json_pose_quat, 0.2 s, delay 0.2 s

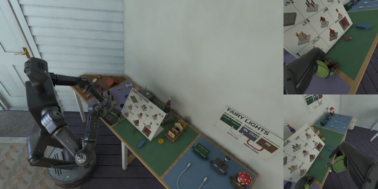R 449 -325 1122, 46 41 -79, 42 -88 -21, 8, tips 15 30 125, 16 63 125, 6 44 74, -10 40 66, -22 39 60. L 526 -148 830, -8 -30 -95, -96 27 -1, 5, tips 15 -32 124, 16 -59 125, 7 -45 62, -10 -43 56, -22 -42 51. Base. Camera 188 -1026 2102, 39 60 -70, 87 -49 7
{"right": {"position": [0.449, -0.325, 1.122], "rotation": [0.167, -0.930, -0.174, -0.278], "gripper": 0.008, "thumb": [0.015, 0.030, 0.125], "index": [0.016, 0.063, 0.125], "middle": [0.006, 0.044, 0.074], "ring": [-0.010, 0.040, 0.066], "little": [-0.022, 0.039, 0.060]}, "left": {"position": [0.526, -0.148, 0.830], "rotation": [0.123, 0.596, -0.788, 0.098], "gripper": 0.005, "thumb": [0.015, -0.032, 0.124], "index": [0.016, -0.059, 0.125], "middle": [0.007, -0.045, 0.062], "ring": [-0.010, -0.043, 0.056], "little": [-0.022, -0.042, 0.051]}, "base": [0.000, 0.000, 0.000]}

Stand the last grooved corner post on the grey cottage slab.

{"right": {"position": [0.449, -0.326, 1.122], "thumb": [0.015, 0.030, 0.124], "little": [-0.022, 0.039, 0.059]}, "left": {"position": [0.524, -0.148, 0.830], "gripper": 0.000, "thumb": [0.017, -0.042, 0.121], "index": [0.017, -0.049, 0.122], "ring": [-0.010, -0.043, 0.055]}}
